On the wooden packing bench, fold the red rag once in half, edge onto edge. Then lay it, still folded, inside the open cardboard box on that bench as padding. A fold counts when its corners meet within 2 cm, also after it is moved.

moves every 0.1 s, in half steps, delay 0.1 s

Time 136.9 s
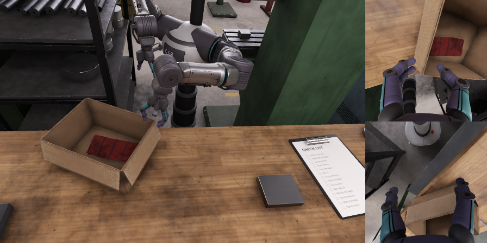C545 R475612423500600500577500436083t500450596i508549597m492549597e459553474 L484612363476597495404477517032t500522596i508479597m492479597e544584388

hold
hold
hold
hold
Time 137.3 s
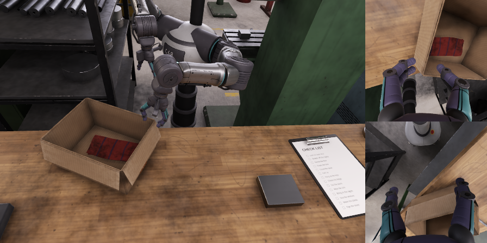C545 R475612423500600500577500436083t500450596i508549597m492549597e459553474 L484612363476597495404477518032t500522596i508479597m492479597e543584388

hold
hold
hold
hold
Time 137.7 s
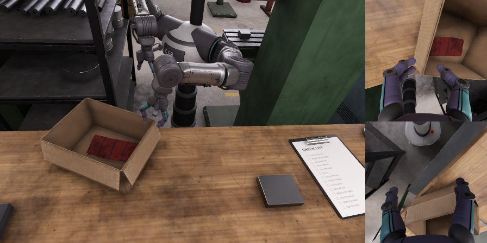C545 R475612423500600500577500436083t500450596i508549597m492549597e459553474 L484612363476597495404477518032t500522596i508479597m492479597e543584388

done
